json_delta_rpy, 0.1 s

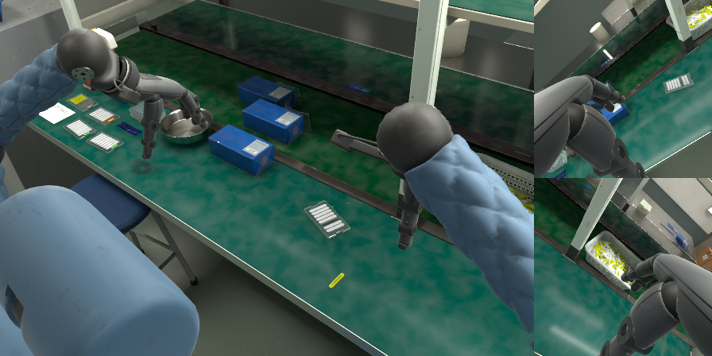R 590 -128 307, 0 0 -100, 100 0 0, 96, tips 17 -13 122, 29 106 124, 6 102 125, -18 105 121. L 509 315 307, 0 0 -100, -100 0 0, 96, tips 17 13 122, 29 -106 123, 6 -107 125, -18 -107 121. Camera 95 -333 807, 54 55 -64, 67 -74 -9

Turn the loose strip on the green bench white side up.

{"right": {"grip": 0.78, "index": {"index_x": 0.0, "index_y": -1.0, "index_z": 0.0}, "middle": {"middle_x": 0.0, "middle_y": -16.5, "middle_z": -21.9}, "ring": {"ring_x": 1.2, "ring_y": -22.8, "ring_z": -26.7}}}
